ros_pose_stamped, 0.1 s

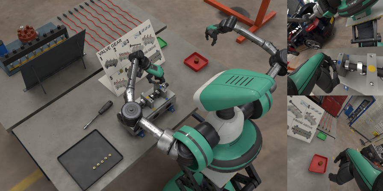R 472 -399 250, 0 0 -100, 97 -25 0, 23, tips 15 21 125, 15 73 125, 6 44 74, -10 40 66, -21 39 59. L 495 -6 155, 0 -1 -100, 69 72 0, 0, tips 18 -36 106, 19 -55 108, 7 -45 63, -10 -43 56, -22 -42 51. Base. Camera -263 698 1404, 47 -38 -80, -65 -76 -2
right_pose: {position: {x: 0.4719, y: -0.3992, z: 0.2504}, orientation: {x: 0.791, y: 0.611, z: -0.001, w: 0.000}}
right_gripper: {position: 0.0228}
right_thumb: {thumb_x: 0.0149, thumb_y: 0.0206, thumb_z: 0.1247}
right_index: {index_x: 0.0150, index_y: 0.0732, index_z: 0.1251}
right_middle: {middle_x: 0.0058, middle_y: 0.0435, middle_z: 0.0743}
right_ring: {ring_x: -0.0096, ring_y: 0.0402, ring_z: 0.0656}
right_little: {little_x: -0.0213, little_y: 0.0389, little_z: 0.0594}
left_pose: {position: {x: 0.4951, y: -0.0058, z: 0.1550}, orientation: {x: 0.374, y: 0.927, z: -0.003, w: 0.002}}
left_gripper: {position: 0.0000}
left_thumb: {thumb_x: 0.0178, thumb_y: -0.0357, thumb_z: 0.1059}
left_index: {index_x: 0.0191, index_y: -0.0554, index_z: 0.1083}
left_middle: {middle_x: 0.0066, middle_y: -0.0450, middle_z: 0.0625}
left_ring: {ring_x: -0.0105, ring_y: -0.0433, ring_z: 0.0557}
left_little: {little_x: -0.0219, little_y: -0.0416, little_z: 0.0507}
base: {forward: 0.0000, left: 0.0000, turn_left: 0.000}

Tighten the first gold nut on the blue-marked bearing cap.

right_pose: {position: {x: 0.4721, y: -0.3993, z: 0.2502}, orientation: {x: 0.791, y: 0.612, z: -0.001, w: 0.000}}
right_gripper: {position: 0.0226}
right_thumb: {thumb_x: 0.0150, thumb_y: 0.0206, thumb_z: 0.1247}
right_index: {index_x: 0.0150, index_y: 0.0734, index_z: 0.1252}
right_middle: {middle_x: 0.0057, middle_y: 0.0436, middle_z: 0.0745}
right_ring: {ring_x: -0.0097, ring_y: 0.0402, ring_z: 0.0651}
right_little: {little_x: -0.0207, little_y: 0.0392, little_z: 0.0596}
left_pose: {position: {x: 0.4937, y: -0.0064, z: 0.1547}, orientation: {x: 0.585, y: 0.811, z: 0.002, w: -0.002}}
left_gripper: {position: 0.0003}
left_thumb: {thumb_x: 0.0179, thumb_y: -0.0362, thumb_z: 0.1054}
left_index: {index_x: 0.0191, index_y: -0.0540, index_z: 0.1072}
left_middle: {middle_x: 0.0066, middle_y: -0.0446, middle_z: 0.0629}
left_ring: {ring_x: -0.0107, ring_y: -0.0430, ring_z: 0.0556}
left_little: {little_x: -0.0213, little_y: -0.0412, little_z: 0.0510}
base: {forward: 0.0001, left: 0.0000, turn_left: 0.000}
